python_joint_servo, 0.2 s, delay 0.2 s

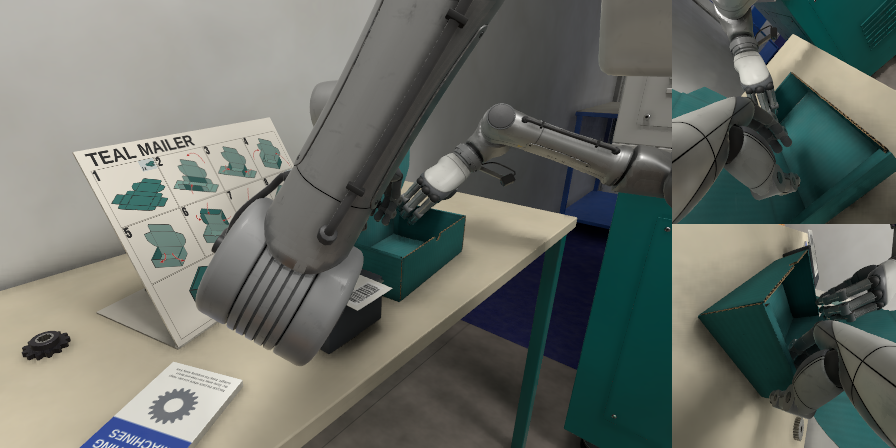R joints 13 15 -29 105 50 -65 -91, 564 -26 58, 58 24 -78, -38 93 0, 21, tips 16 32 134, 25 70 135, 6 69 135, -11 70 132. L joints 5 31 -33 129 35 -74 -24, 465 140 108, 19 6 -98, -34 94 -1, 37, tips 14 -24 134, 25 -77 135, 6 -77 135, -11 -78 131. Torso joints 859. Base. Camera -145 513 372, 84 -41 -36, -44 -90 -1
right.servo_j([0.230, 0.262, -0.512, 1.827, 0.877, -1.130, -1.586])
right.gripper.move(0.021)
right.move_thumb(0.016, 0.032, 0.134)
right.move_index(0.025, 0.070, 0.135)
right.move_middle(0.006, 0.069, 0.135)
right.move_ring(-0.011, 0.070, 0.132)
left.servo_j([0.094, 0.547, -0.574, 2.257, 0.612, -1.284, -0.418])
left.gripper.move(0.037)
left.move_thumb(0.014, -0.024, 0.134)
left.move_index(0.025, -0.077, 0.135)
left.move_middle(0.006, -0.077, 0.135)
left.move_ring(-0.011, -0.078, 0.131)
torso.move(0.859)
base.move(0.000, 0.000, 0.000)

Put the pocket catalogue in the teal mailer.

right.servo_j([0.355, 0.318, -0.472, 1.912, 0.988, -1.460, -1.278])
right.gripper.move(0.028)
right.move_thumb(0.015, 0.027, 0.134)
right.move_index(0.025, 0.074, 0.135)
right.move_middle(0.006, 0.074, 0.135)
right.move_ring(-0.011, 0.074, 0.131)
left.servo_j([0.052, 0.513, -0.530, 2.301, 0.544, -1.335, -0.273])
left.gripper.move(0.043)
left.move_thumb(0.014, -0.020, 0.134)
left.move_index(0.025, -0.081, 0.135)
left.move_middle(0.006, -0.081, 0.135)
left.move_ring(-0.011, -0.082, 0.131)
